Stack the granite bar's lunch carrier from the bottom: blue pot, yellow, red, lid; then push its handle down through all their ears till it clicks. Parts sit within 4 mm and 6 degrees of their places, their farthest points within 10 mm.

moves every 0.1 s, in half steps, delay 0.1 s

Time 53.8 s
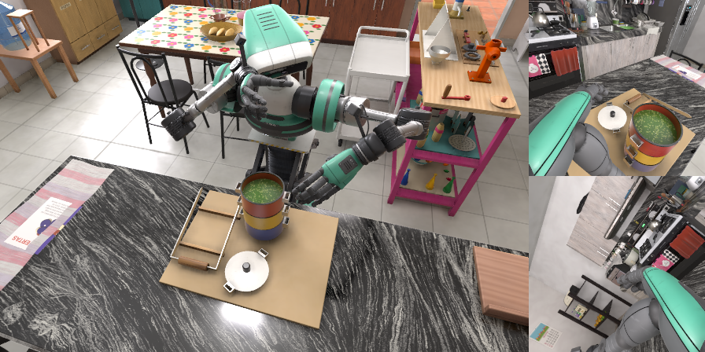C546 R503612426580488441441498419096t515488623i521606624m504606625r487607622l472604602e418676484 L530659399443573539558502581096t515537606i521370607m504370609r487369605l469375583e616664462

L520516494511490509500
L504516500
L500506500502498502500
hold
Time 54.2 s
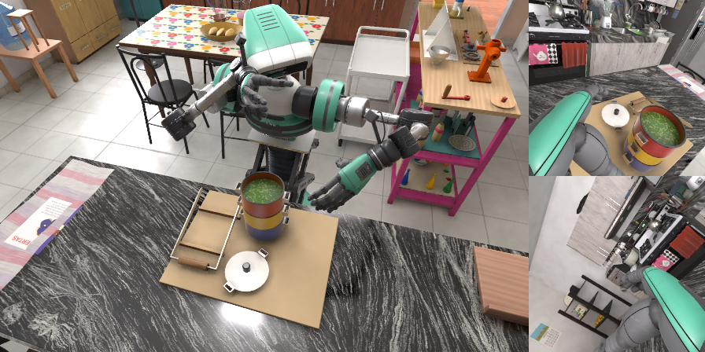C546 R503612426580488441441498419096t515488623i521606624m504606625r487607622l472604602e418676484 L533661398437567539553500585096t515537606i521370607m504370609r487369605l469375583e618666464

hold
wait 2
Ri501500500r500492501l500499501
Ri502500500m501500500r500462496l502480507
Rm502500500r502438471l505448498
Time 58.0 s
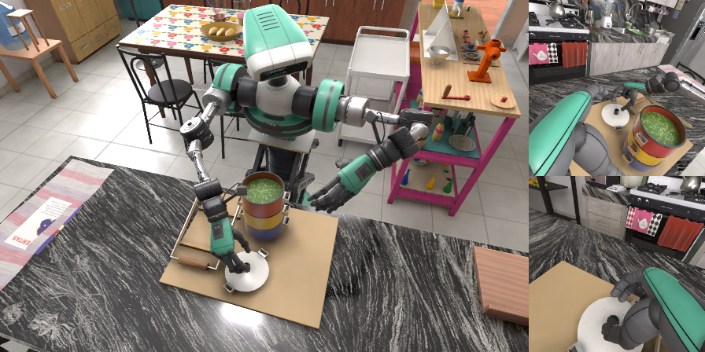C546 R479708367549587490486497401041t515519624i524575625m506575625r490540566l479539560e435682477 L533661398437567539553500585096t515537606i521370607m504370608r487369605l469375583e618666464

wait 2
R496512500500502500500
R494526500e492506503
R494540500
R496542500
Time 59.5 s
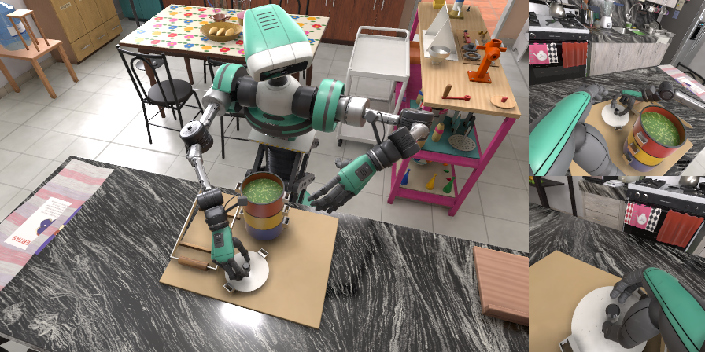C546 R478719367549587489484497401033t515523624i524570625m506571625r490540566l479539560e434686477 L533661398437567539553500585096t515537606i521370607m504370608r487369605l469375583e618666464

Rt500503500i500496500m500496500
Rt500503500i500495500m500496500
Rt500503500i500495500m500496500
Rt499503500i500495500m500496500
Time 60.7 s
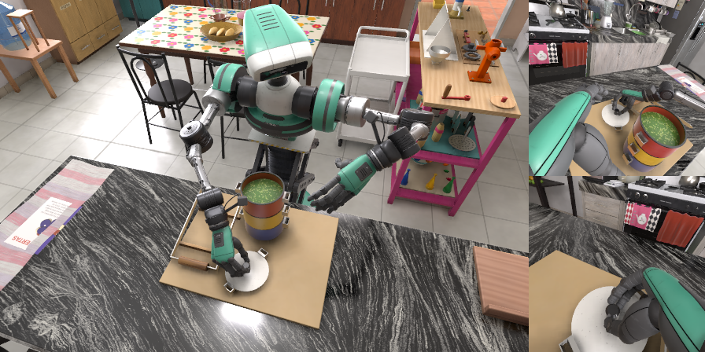C546 R478719367549587489484497401017t515529625i524561625m506561625r490540564l479539558e433686477 L533661398437567539553500585096t515537606i521370607m504370609r487369605l469375583e618666464

Rt500508498i499494499m500497499r500500497l501500497
Rr500500497
Rt501509498i499494498r500500497l500500498
Rr500500497l500500498
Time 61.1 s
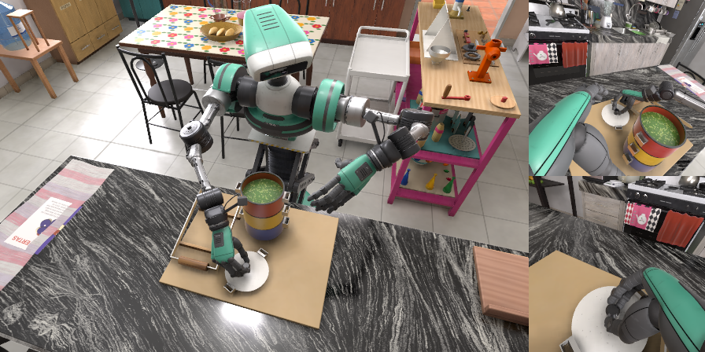C546 R478719367549587489484497401017t515529624i524560626m506561625r490540561l479539555e433686477 L533661398437567539553500585096t515537606i521370607m504370609r487369605l469375583e618666464

Rl500501498
R500496500t501510497r500501498l500501498
R500480500500502500500l500501498
R500456500500508500500i499494498r500501498
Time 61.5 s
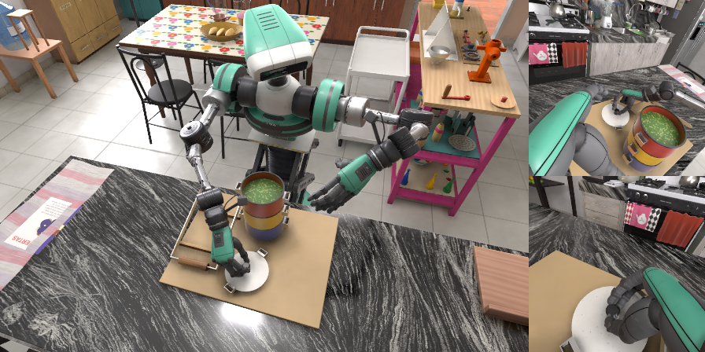C546 R478718367549587489484497401016t514529624i524560626m506562625r490541558l479540552e433686477 L533662398437567539553500585096t515537606i521370607m504370608r487369605l469375583e618666464

R500422502500520500500t502510497m500496498r499501499l500501499
R500400504500530500500t502510498r499501499
R500384506500534500500t502511498i499493498m500495498r499501499
R502382506500536500500r500502499e510430499
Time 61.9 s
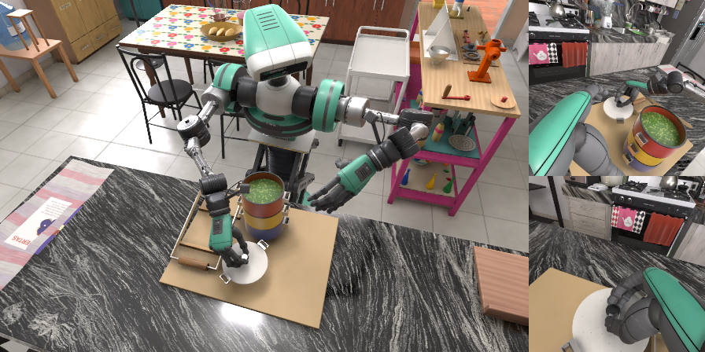C546 R477700367546587481467497406016t515530624i524560625m506562625r490542556l478541551e432677477 L533661398437567539553500585096t515537606i521370607m504370609r487369605l469375583e618666464

R505382508500538500500e520426498
R505386514500540500500e526428498
R508396527500542500500e522436502
R513406539500542500500
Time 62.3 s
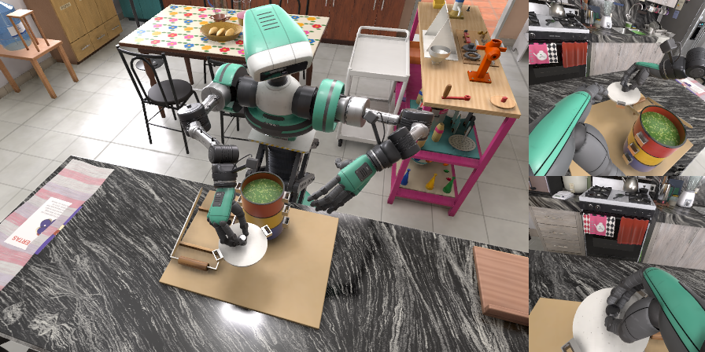C546 R478677369540586469442497418016t515530624i525559626m506562625r490543556l478541551e436663477 L533662398437567539553500585096t515537606i521370607m504370608r487369605l469375583e618666464

R518420555500542500500
R524436570502540500500
R531454588502540502500
R534470602502540502500e501464512
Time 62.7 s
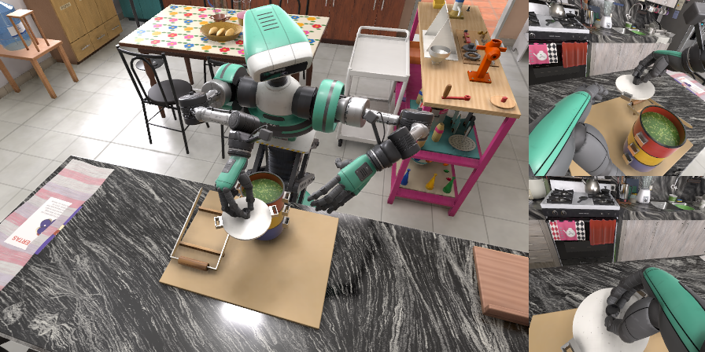C546 R482663382529586458422497438016t515530624i525559626m506562625r490543556l478541551e438654479 L533661398437567539553500585096t515537606i521370607m504370608r487369605l469375583e618666464

R537484609502540500500e501468512
R537494611502540500500e505456518
R534506604502538500500e514450519
R529512590502536502500e520448520
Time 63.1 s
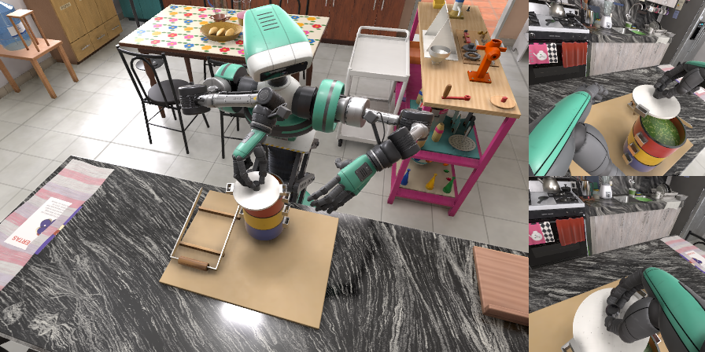C546 R489661403517586451408497462016t515530624i525559626m506562625r490543556l478541551e438646483 L533661398437567539553500585096t515537606i521370607m504370608r487369605l469375583e618666464

R519524561504528500500t503511497i498493498e521462514
R511530531504518500500e517474511
R503524510504510500500e510488505
hold
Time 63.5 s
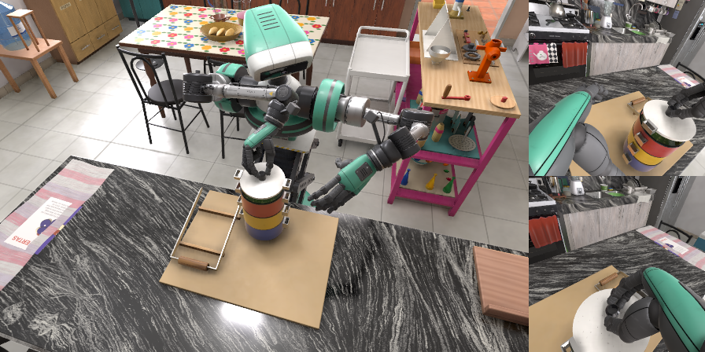C546 R492666411510586450403497476016t516530624i524560626m506561625r490543556l478541551e442640485 L533662398437567539553500585096t515537606i521370607m504370608r487369605l469375583e618666464

hold
hold
hold
hold
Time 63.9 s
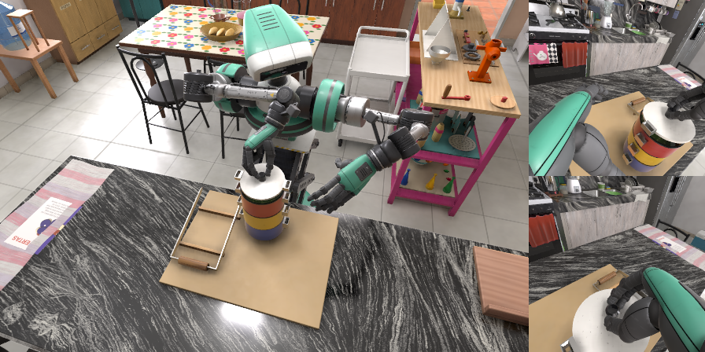C546 R492666411510586450403497476016t516530624i524560626m506561625r490543556l478541551e442640485 L533661398437567539553500585096t515537606i521370607m504370608r487369605l469375583e618666464

R500504502494498502500
R500508502488496505500e491490509
R500510504487494507500e489484513
R500510504488494505500e491484513
R500514504492498503500e495492506
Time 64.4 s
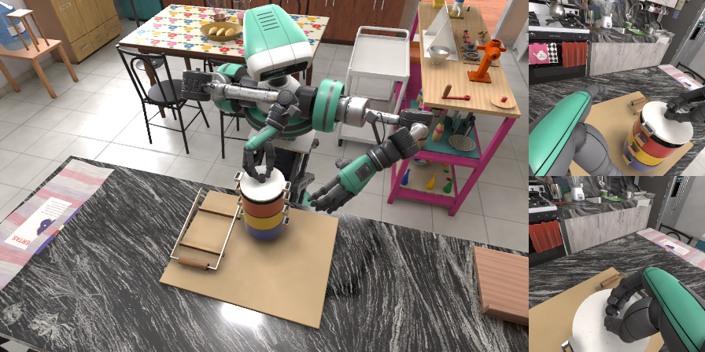C546 R492668411508583445404492474016t516530624i524560626m506561625r490543556l478541551e440638487 L533661398437567539553500585096t515537606i521370607m504370608r487369605l469375583e618666464

R500516502
R500514500
R500514500
hold
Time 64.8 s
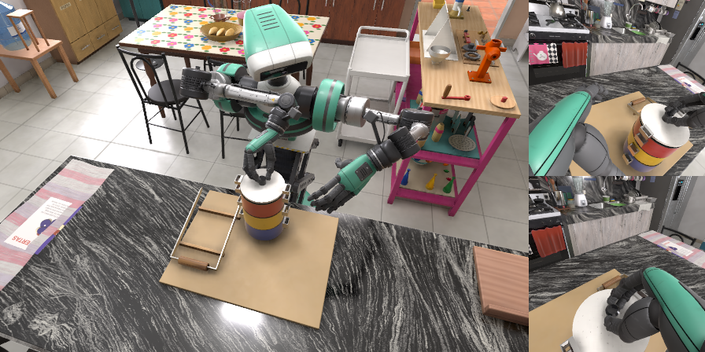C546 R492671411508582443404491474016t516530624i524560626m506561625r490543556l478541551e440638487 L533662398437567539553500585096t515537606i521370607m504370609r487369605l469375583e618666464

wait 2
Rt500505499i499496499m500498499
R500498500t501500500i500499500m500499500
Rt500499500i500501500m500501500
Rt500499500i500502500m500502500
Rt500498500i500503500m500503500
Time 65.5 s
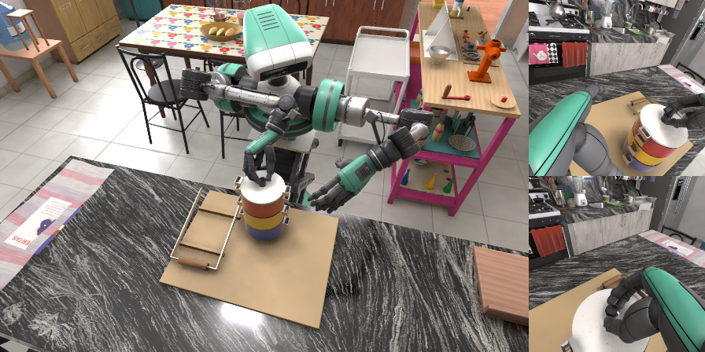C546 R492671411508582443404491474020t516528625i524561626m506563625r490543556l478541551e440638487 L533661398437567539553500585096t515537606i521370607m504370608r487369605l469375583e618666464

R500498502t500498500i500503500m500503500
R500488502t500493500i500510500m500508500r500498504l500499502
R500478500t500491500i500512500m500510500r500499503l501498505
R500464500t500494500r500498506
R500456500i499504499r500500504
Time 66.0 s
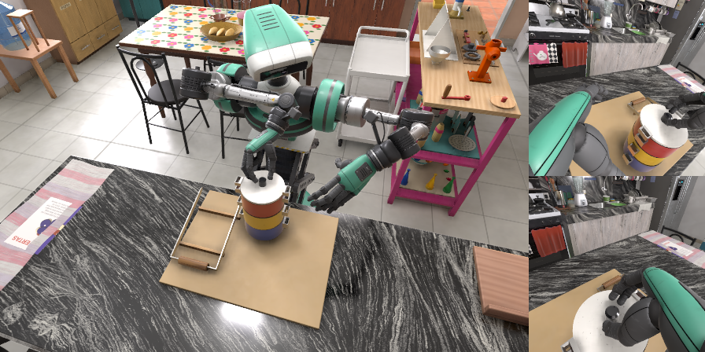C546 R492669411508582443404491474038t515520625i524573626m506573625r490542559l479540555e440637487 L533661398437567539553500585096t515537606i521370607m504370609r487369605l469375583e618666464

R500458502r500500504l500500502
R500470502r500500502l500500502
R500484500r500500502
Rl500500502
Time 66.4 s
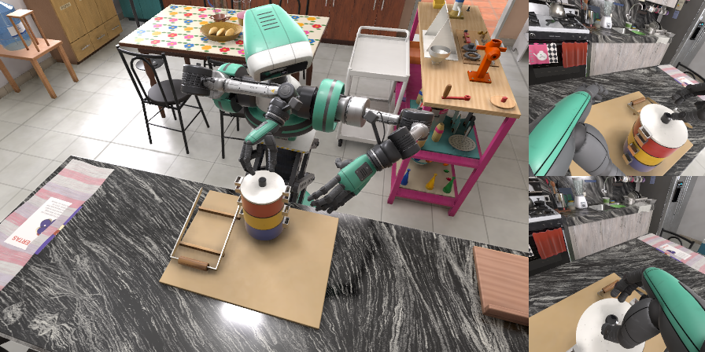C546 R492661411508582443404491474041t515519625i523575625m506575625r490541564l479539558e441635488 L533661398437567539553500585096t515537606i521370607m504370608r487369605l469375583e618666464

Rr500499502
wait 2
Rt500499500i500501501
Rt500493501i500509502m500505501r500499505l501499501
Rt499482501i499520502m499515502r499501525l502497513
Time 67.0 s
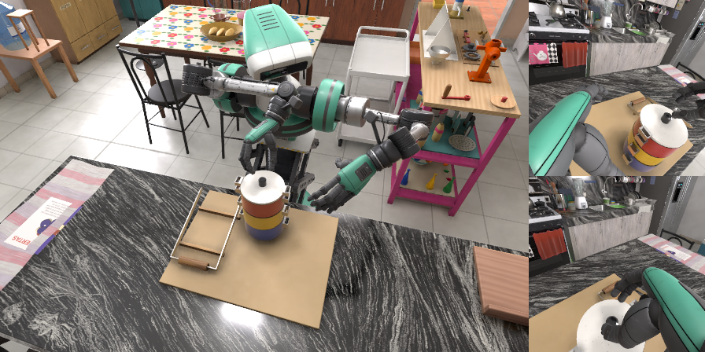C546 R492661411508582443404491474042t515518625i523576626m506575625r490540566l478539559e441635488 L533661398437567539553500585096t515537606i521370607m504370608r487369605l469375583e618666464

Rt500474499i498523499m498523501r496526550l499509538
Rt500477497i498519497m498523499r497558548l495542546
Ri499511497m499517498r499557526l492567525
Rr501539504l494549505
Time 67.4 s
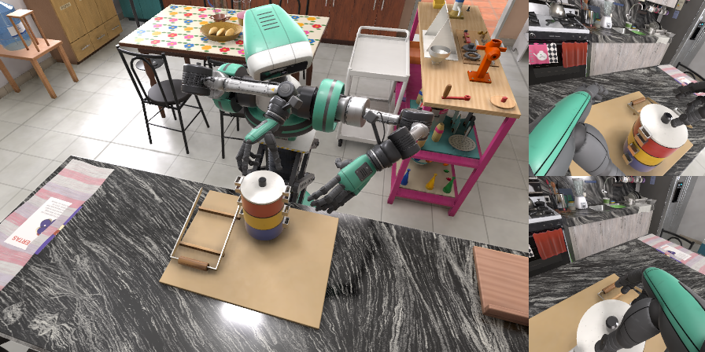C546 R492661411508582443404491474096t515491624i521603625m505601626r487580623l475564608e441635488 L533661398437567539553500585096t515537606i521370607m504370608r487369605l469375583e618666464

Rr501517498l499521495
Rl500508496
R492498495502496502500t500505501i500491501m500494500r500494499l500496502
R477494486504490504500t500511501i500486501m500489500r500489500l500491504
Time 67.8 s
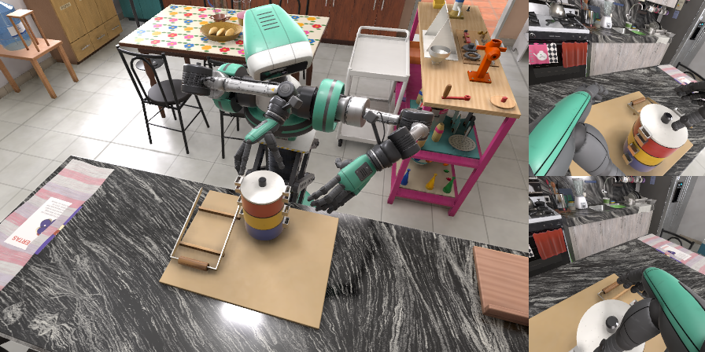C546 R492661411508582443404491474096t515488623i521605624m504606625r488606622l472602604e441635488 L533661398437567539553500585096t515537606i521370607m504370608r487369605l469375583e618666464

R458496471509484507500t500514501i500487500m500488500r500489500
R440502459511476509500t500513500i500489500m500488500r500488500l501490503e457506510
R430516450515472511500t500512500i500488500m500488500r500489500l500489501
R428530448515468513500t500513500i500488500m500488500r500489500l500486501
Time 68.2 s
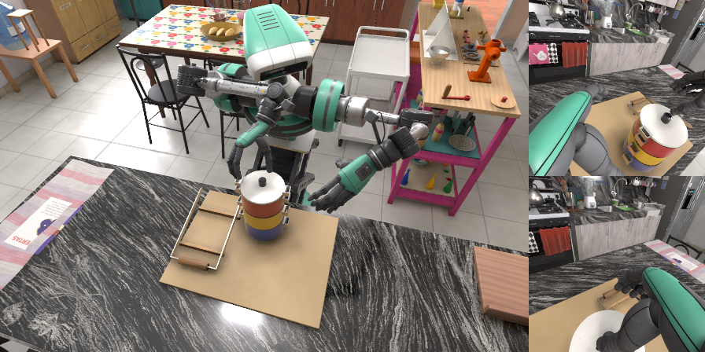C546 R483661405511586449409488461069t515504624i521587625m505591625r488589622l473588609e433637490 L533661398437567539553500585096t515537606i521370607m504370608r487369605l469375583e618666464

R430544450517466513500t500512500i500489500m499488500r499488500l500495500
R432550449515466513500t500509500i500495500m499490500r499495500l500496500
R434558451515468513500t500503500i500497500m500495500r500495500e462536499
R436566453515468513500t500502500m500497500r500497500e470532498
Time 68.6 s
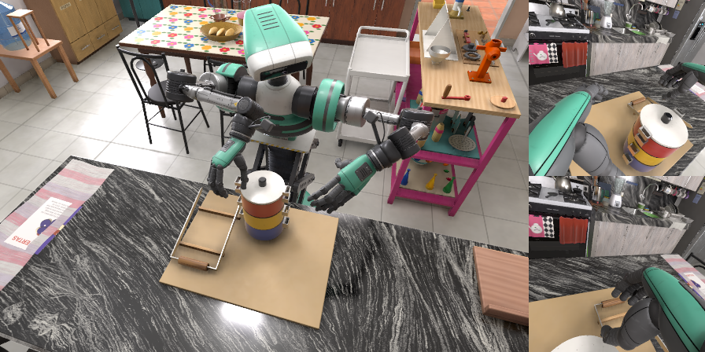C546 R469671395512592463422486440043t515518624i521575625m504576625r487578622l472578609e424644490 L533662398437567539553500585096t515537606i521370607m504370609r487369605l469375583e618666464

R438570455517466513500t500502500i500497500l500499500
R440570455517466513500t500501500i499500500
R438572455515466513500t500501500
R440574455515468513500i500501500
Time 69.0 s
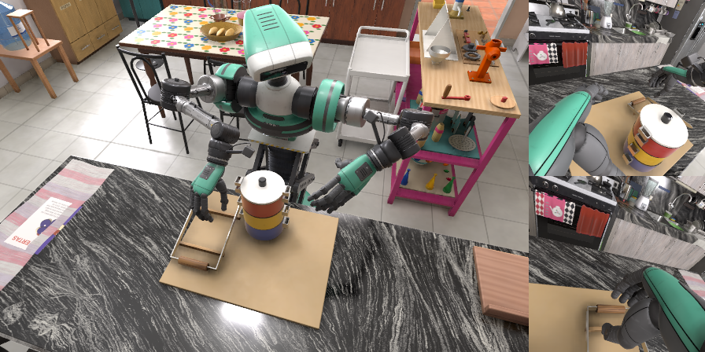C546 R456685386511597477439488422040t515519624i521573625m504574625r487575622l472577609e419652488 L533661398437567539553500585096t515537606i521370607m504370608r487369605l469375583e618666464

R442574455515468513500
R446574454517466513500
R450574458515466513500e520540476
R455572464515470511500
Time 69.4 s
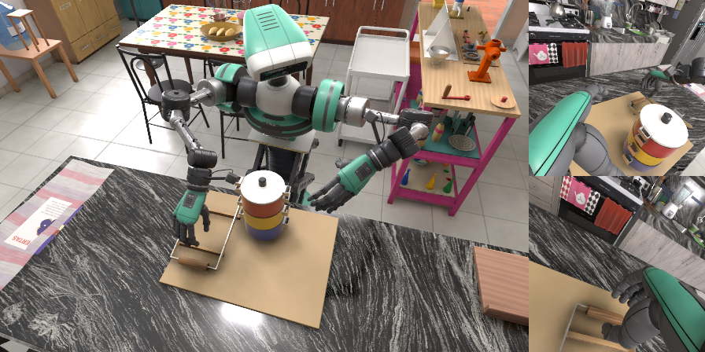C546 R444701378506599491460494409040t515519624i521574625m504574625r487575622l472577609e421661484 L533661398437567539553500585096t515537606i521370607m504370608r487369605l469375583e618666464

R468562475511474509500
R483550485509482507500
R493530493504488506500
R500512498
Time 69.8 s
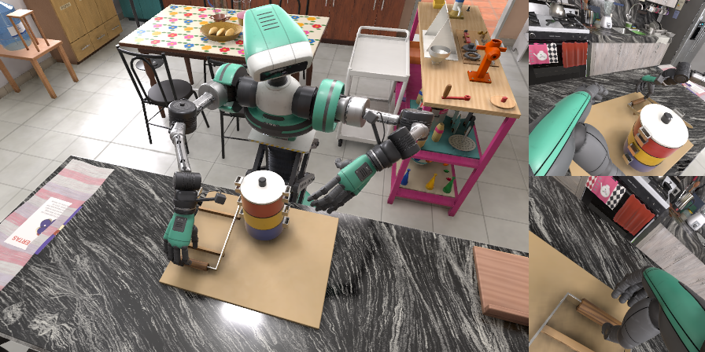C546 R438713374500600500475500403040t515519624i521574625m504574625r487575622l472577609e426667481 L533662398437567539553500585096t515537606i521370607m504370608r487369605l469375583e618666464

hold
hold
hold
R500512500500502500500
